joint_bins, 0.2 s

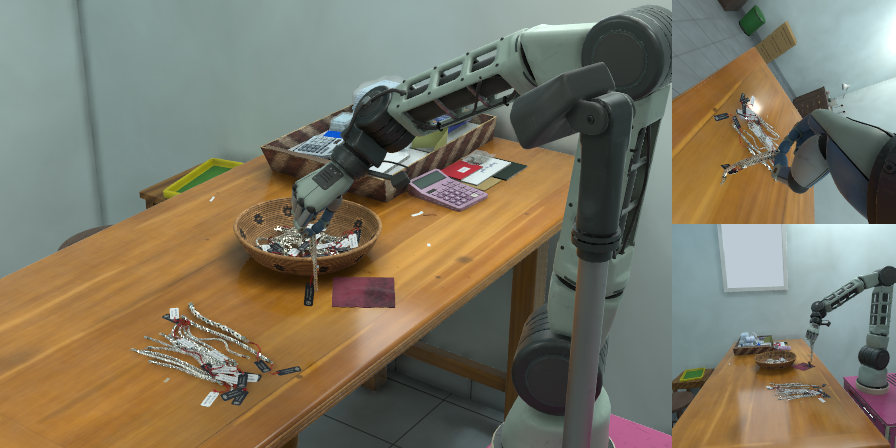R joints -20 -12 -20 131 -130 -45 62, 661 15 184, 34 1 -94, 18 98 7, 0, tips 14 31 91, 16 45 92, 5 37 56, -8 35 50, -18 34 45. Camera -328 1245 951, 55 -72 -43, -80 -60 -1

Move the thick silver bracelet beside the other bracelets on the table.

129 131 134 124 132 143 144 2 128 128 128 128 128 128 128 128 128 128 128 128 128 128 128
